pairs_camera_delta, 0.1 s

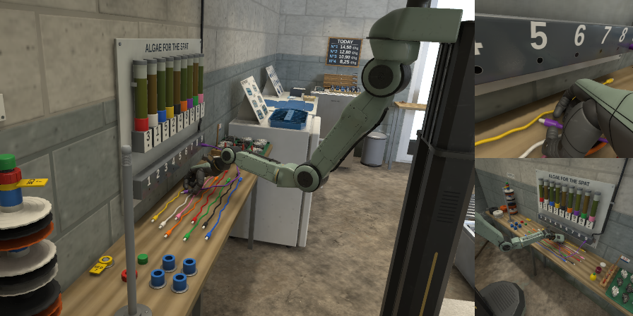R -210 143 1589, -50 87 2, -49 -30 82, 9, tips 22 35 129, 24 75 131, 8 53 90, -14 48 79. Camera 1400, 5 -95 -31

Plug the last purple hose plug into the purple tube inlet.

position x=-1 y=+9 z=+3 rotation rx=+0.0 ry=+0.1 rz=+0.0 grip=-4 thumb thumb_x=+0 thumb_y=+2 thumb_z=+0 index index_x=+0 index_y=-5 index_z=+0 middle middle_x=+0 middle_y=+0 middle_z=+0 ring ring_x=+0 ring_y=+0 ring_z=+0
